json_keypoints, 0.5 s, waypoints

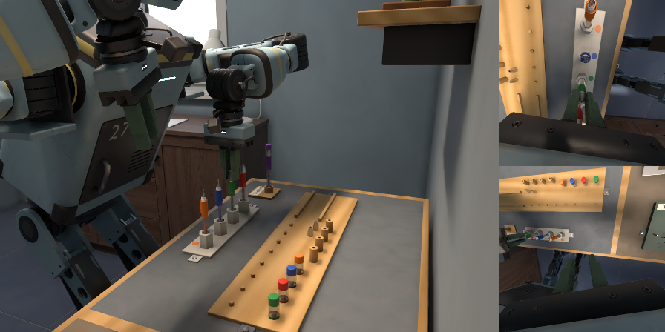R 357 -278 283, 0 25 -97, 24 -94 -24, 26. L 343 28 123, 0 0 -100, -99 13 0, 12. Base. Camera 742 -757 414, -39 87 -30, 92 40 -2
{"right": {"points": [357.0, -307.7, 399.1, 351.6, -256.5, 288.3, 362.7, -299.9, 277.3]}, "left": {"points": [343.0, 28.0, 242.7, 327.2, 30.3, 122.7, 359.4, 25.9, 122.8]}, "base": [0.0, 0.0, 0.000]}

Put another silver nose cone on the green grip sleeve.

{"right": {"points": [357.8, -307.9, 397.8, 351.9, -256.6, 287.1, 362.8, -299.9, 276.0]}, "left": {"points": [343.3, 28.6, 241.6, 339.7, 37.9, 121.6, 347.4, 19.4, 121.6]}, "base": [-0.2, 0.3, 0.000]}
